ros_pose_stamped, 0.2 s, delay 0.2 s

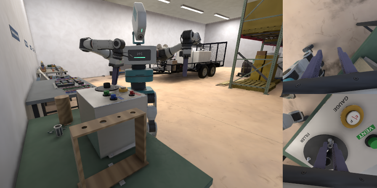R 446 -211 342, -8 -19 -98, 92 -40 0, 16. L 463 290 389, 0 0 -100, 95 -33 0, 47. Base. Camera 1362 -122 522, -95 10 -28, 11 99 -2
right_pose: {position: {x: 0.4457, y: -0.2105, z: 0.3418}, orientation: {x: 0.831, y: 0.546, z: -0.089, w: 0.058}}
right_gripper: {position: 0.0159}
left_pose: {position: {x: 0.4625, y: 0.2901, z: 0.3885}, orientation: {x: 0.815, y: 0.580, z: 0.001, w: 0.000}}
left_gripper: {position: 0.0466}
base: {forward: 0.0000, left: 0.0000, turn_left: 0.000}

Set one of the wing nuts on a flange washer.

right_pose: {position: {x: 0.4455, y: -0.2102, z: 0.3399}, orientation: {x: 0.832, y: 0.545, z: -0.088, w: 0.058}}
right_gripper: {position: 0.0000}
left_pose: {position: {x: 0.4623, y: 0.2902, z: 0.3884}, orientation: {x: 0.815, y: 0.580, z: 0.001, w: 0.001}}
base: {forward: 0.0001, left: 0.0001, turn_left: 0.000}
